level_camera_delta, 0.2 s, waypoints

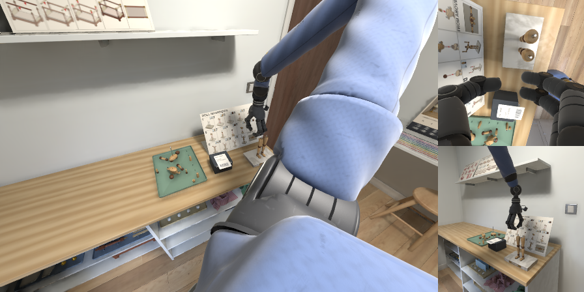R 209 516 741, 0 100 -2, 46 -2 -89, 31, tips 0 -28 159, 15 26 160, -15 26 160. Base. Head -56 40. Camera 726, 0 64 76, 100 0 0

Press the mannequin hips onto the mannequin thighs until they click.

R436505498500493501506t500497500i500503500m500503500 B500500500 E501500
